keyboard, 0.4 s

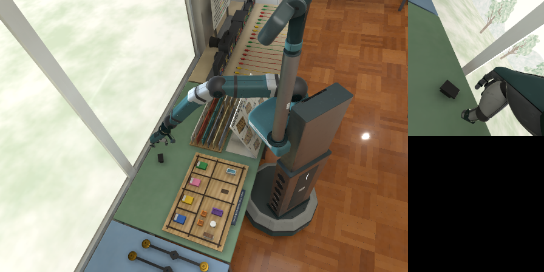R -430 1319 870, -1 99 11, -99 0 -11, 39, tips 15 10 124, 15 84 125, 6 44 74. Base. Camera 2203, -10 82 57, 99 12 0

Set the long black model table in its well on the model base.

> w1 x1 B 15 1 4.6
